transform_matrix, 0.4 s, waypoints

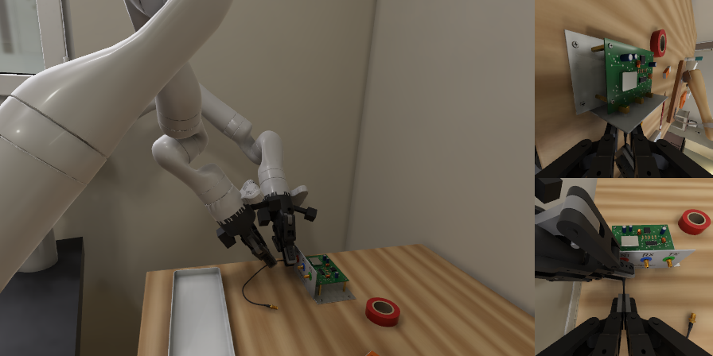R 549 -74 52, 57 -13 -81, -21 -98 0, 1. L 603 -73 47, -14 -75 -65, -12 -64 76, 14. Camera 237 -654 425, 44 85 -28, 89 -45 5
right matrix: 0.791 -0.215 0.573 0.549 -0.173 -0.977 -0.128 -0.074 0.587 0.002 -0.810 0.052; gripper: 0.001
left matrix: 0.982 -0.122 -0.143 0.603 -0.188 -0.637 -0.748 -0.073 0.000 0.761 -0.649 0.047; gripper: 0.014

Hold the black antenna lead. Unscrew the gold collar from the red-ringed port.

right gripper: 0.000
left matrix: 0.982 -0.169 -0.079 0.602 -0.186 -0.896 -0.402 -0.078 -0.003 0.410 -0.912 0.053; gripper: 0.022
